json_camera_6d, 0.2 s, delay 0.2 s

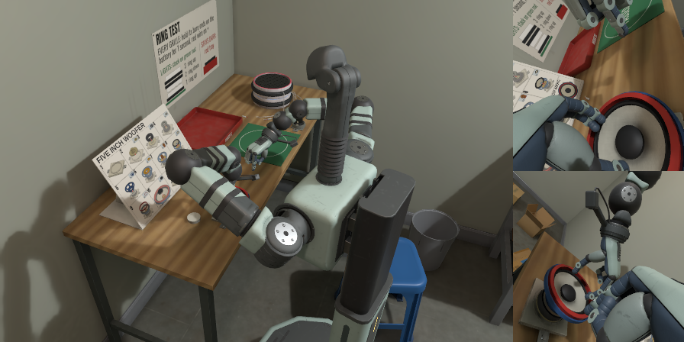R -11 -11 1541, -26 88 39, -70 11 -71, 0, tips 18 37 68, 14 40 105, 5 36 62, -9 34 56. L -100 78 1506, 0 79 61, 34 57 -75, 49, tips 13 -7 104, 20 -70 106, 5 -68 105, -8 -36 48. Base. Camera 1089, 1 -79 -61
{"right": {"position": [-0.011, -0.011, 1.541], "rotation": [0.668, 0.457, -0.586, -0.698, 0.113, -0.707], "gripper": 0.000, "thumb": [0.018, 0.037, 0.068], "index": [0.014, 0.040, 0.105], "middle": [0.005, 0.036, 0.062], "ring": [-0.009, 0.034, 0.056]}, "left": {"position": [-0.100, 0.078, 1.506], "rotation": [0.941, -0.207, 0.267, 0.337, 0.574, -0.746], "gripper": 0.049, "thumb": [0.013, -0.007, 0.104], "index": [0.020, -0.070, 0.106], "middle": [0.005, -0.068, 0.105], "ring": [-0.008, -0.036, 0.048]}, "base": [0.000, 0.000, 0.000]}

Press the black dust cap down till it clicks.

{"right": {"position": [-0.040, 0.016, 1.529], "rotation": [0.637, 0.474, -0.608, -0.723, 0.094, -0.685], "gripper": 0.000, "thumb": [0.018, 0.037, 0.067], "index": [0.014, 0.041, 0.105], "middle": [0.005, 0.036, 0.062], "ring": [-0.009, 0.034, 0.057]}, "left": {"position": [-0.167, 0.079, 1.460], "rotation": [0.938, -0.156, 0.310, 0.328, 0.689, -0.647], "gripper": 0.045, "thumb": [0.013, -0.010, 0.105], "index": [0.020, -0.068, 0.106], "middle": [0.005, -0.067, 0.105], "ring": [-0.008, -0.034, 0.055]}, "base": [0.000, 0.000, 0.000]}
